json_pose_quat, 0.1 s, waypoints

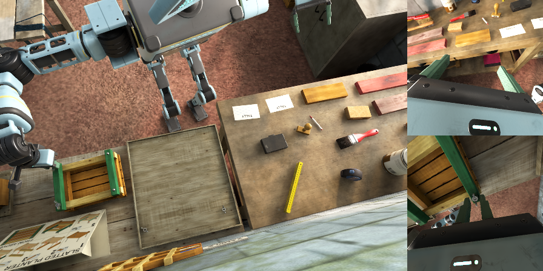R 355 -623 132, -1 -2 -100, -38 -93 2, 22. L 255 520 183, 81 -11 -58, -39 -84 -39, 110. Base. Camera 730 -250 964, -28 17 -94, 44 90 3
{"right": {"position": [0.355, -0.623, 0.132], "rotation": [0.010, 0.981, -0.192, -0.004], "gripper": 0.022}, "left": {"position": [0.255, 0.520, 0.183], "rotation": [0.082, -0.844, 0.274, -0.453], "gripper": 0.110}, "base": [0.000, 0.000, 0.000]}

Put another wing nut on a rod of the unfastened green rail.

{"right": {"position": [0.357, -0.623, 0.141], "rotation": [0.008, 0.980, -0.200, -0.005]}}
